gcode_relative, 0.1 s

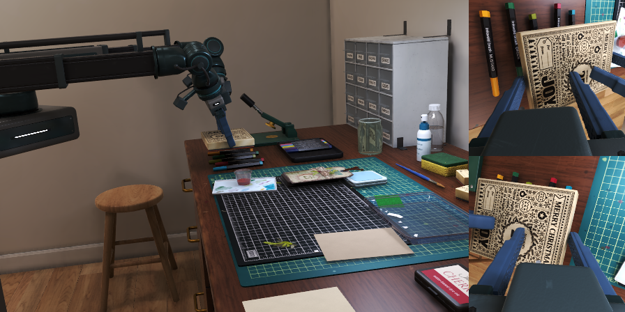R 492 508 94, -6 45 -89, 76 -55 -33, 59. L 410 590 96, 35 -32 -88, 65 -60 47, 60. Camera 1335 -531 381, -60 76 -25, 79 60 -7

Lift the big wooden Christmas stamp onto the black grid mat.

T1 G91 G1 X18.7 Y-12.9 Z0.0 A0.0 B0.0 C0.0 S55.3
T2 G91 G1 X19.1 Y-12.5 Z0.1 A0.0 B0.0 C-0.3 S56.4
